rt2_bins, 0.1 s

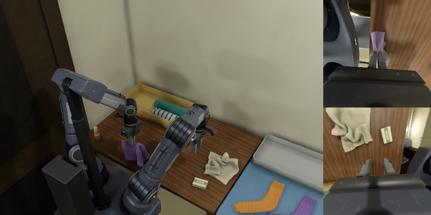R 417 -255 172, -9 0 -100, -100 0 9, 39. L 299 65 147, -9 0 -100, 100 0 -9, 5. Base. Camera -607 -828 1376, 62 47 -63, 57 -82 -5

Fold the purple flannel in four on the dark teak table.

0 128 128 128 128 128 128 165 133 128 123 128 130 128 245 128 128 128
